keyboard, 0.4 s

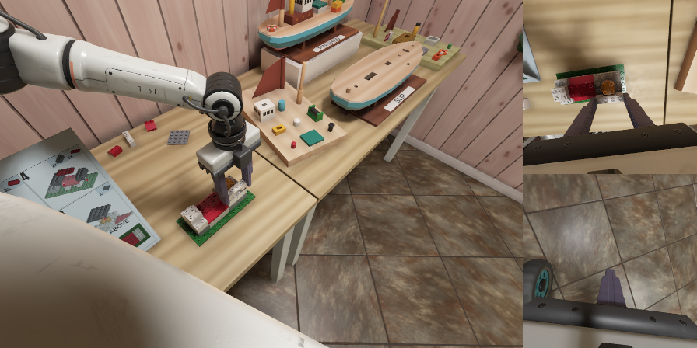R 385 972 -252, 32 94 6, 85 -26 -45, 0. L -62 495 338, 0 100 -2, 68 1 73, 63. Base. Head 25 52. Camera 1305, 0 79 62, 100 0 0

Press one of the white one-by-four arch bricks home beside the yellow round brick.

L> d2 f3 s2 k2 x10
